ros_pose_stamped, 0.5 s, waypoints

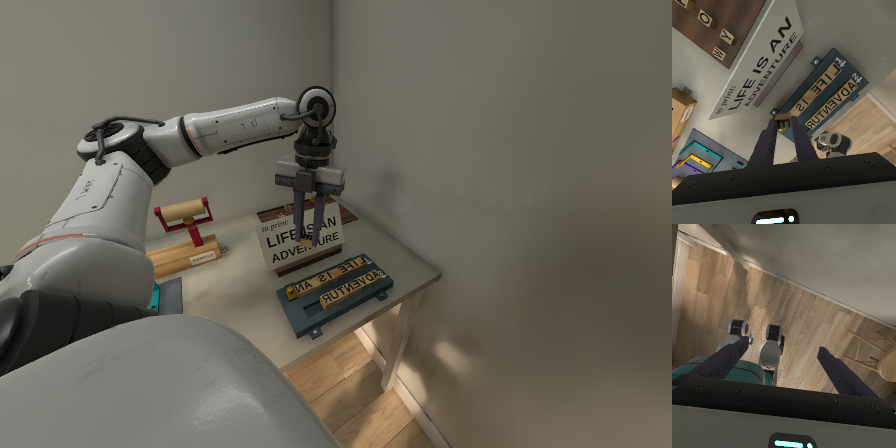R 273 -182 226, 0 0 -100, 0 -100 0, 128. L 369 393 148, -14 2 -99, 55 -83 -9, 27. Base. Head 45 34. Camera 133 63 450, 58 59 -56, 71 -70 0
right_pose: {position: {x: 0.2728, y: -0.1818, z: 0.2263}, orientation: {x: -1.000, y: 0.000, z: 0.001, w: 0.000}}
right_gripper: {position: 0.1280}
left_pose: {position: {x: 0.3688, y: 0.3929, z: 0.1479}, orientation: {x: -0.955, y: -0.287, z: 0.064, w: 0.030}}
left_gripper: {position: 0.0268}
base: {forward: 0.0000, left: 0.0000, turn_left: 0.000}
head: {pan: 0.791, tilt: 0.590}

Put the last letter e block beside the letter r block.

right_pose: {position: {x: 0.2726, y: -0.1819, z: 0.2260}, orientation: {x: -1.000, y: 0.000, z: 0.001, w: 0.000}}
left_pose: {position: {x: 0.3238, y: 0.3217, z: 0.0841}, orientation: {x: -0.995, y: 0.049, z: 0.053, w: 0.063}}
left_gripper: {position: 0.0000}
base: {forward: 0.0001, left: 0.0000, turn_left: 0.000}
head: {pan: 0.789, tilt: 0.589}
